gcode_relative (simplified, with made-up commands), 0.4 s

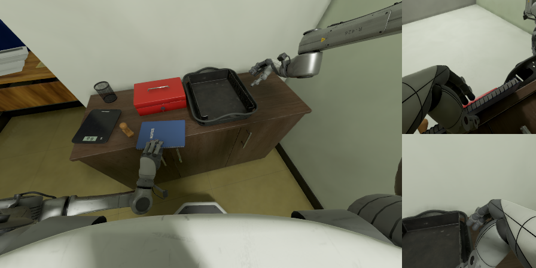R 737 -274 160, 20 61 -76, 97 -21 9, 76, tips 11 4 134, 25 97 136, 7 97 136, -12 98 132. L 433 179 9, 94 -15 -31, -30 5 -95, 29, tips 15 -28 134, 25 -73 135, 7 -73 135, -11 -74 131. Camera 126 -2 553, 57 -1 -82, -2 -100 0

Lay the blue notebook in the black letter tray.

T1 G91 G1 X0.0 Y0.0 Z0.0 A0.0 B0.0 C0.0 S75.9
T2 G91 G1 X10.9 Y0.9 Z0.1 A0.0 B0.0 C0.0 S23.5
T2 M100 (thumb) 0.6 -2.9 0.8
T2 M100 (index) 0.0 2.4 0.0
T2 M100 (middle) -0.1 3.0 0.3
T2 M100 (ring) 0.0 2.4 0.0
